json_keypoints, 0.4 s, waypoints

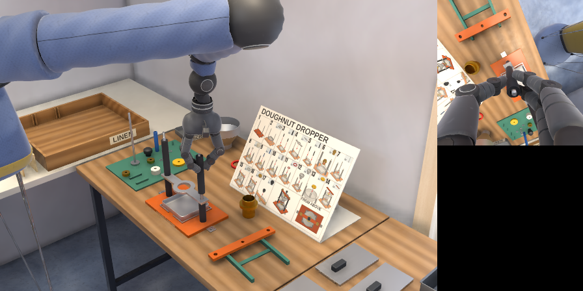R 604 -286 220, -5 4 -100, -81 58 7, 7, tips 0 -16 176, 15 13 178, -15 14 177. Base. Camera -269 -1366 1036, 58 66 -48, 74 -67 -3
{"arm": {"points": [610.3, -290.9, 339.8, 614.6, -294.0, 219.2, 593.0, -278.4, 221.0], "thumb": [0.0, -16.0, 175.7], "index": [15.2, 12.9, 177.5], "middle": [-15.2, 13.5, 177.5]}, "base": [0.0, 0.0, 0.000]}

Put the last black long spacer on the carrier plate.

{"arm": {"points": [609.4, -291.3, 317.9, 611.9, -292.1, 197.5, 595.7, -280.4, 198.7], "thumb": [0.0, 2.0, 167.7], "index": [15.2, -1.7, 170.5], "middle": [-15.2, -2.2, 170.6]}, "base": [0.0, -0.1, 0.000]}
